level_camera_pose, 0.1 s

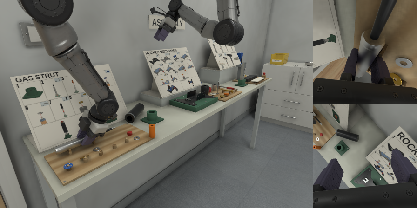R 16 -1 1048, -56 82 -12, -20 0 98, 94. L -276 347 602, -57 82 5, 62 47 -63, 28. Base. Camera 1168, -1 34 94, 100 3 0
R504500512444582488480500598094 L431587400443582505562547437028 B500500500

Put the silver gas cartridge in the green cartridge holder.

L431585401443582505562547437019
